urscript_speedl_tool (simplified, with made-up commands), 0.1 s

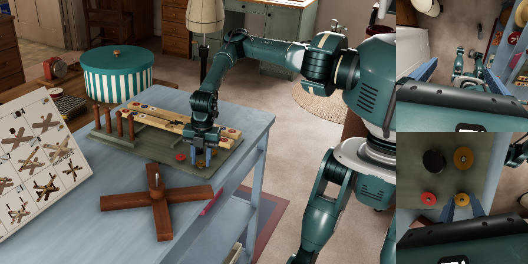R 26 723 1068, 1 100 -1, 97 -1 -24, 35. L 520 340 664, 0 100 0, -82 0 57, 110. Base. Camera 1604, 1 50 87, 100 -2 0

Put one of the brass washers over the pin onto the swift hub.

right: speedl(in_tool([0.000, 0.000, 0.000, 0.00, 0.00, 0.00]), a=5)
right: rq_move(255)
left: speedl(in_tool([0.000, 0.000, 0.000, 0.00, 0.00, 0.00]), a=5)
left: rq_move(0)
set_base([0.000, 0.000, 0.00])
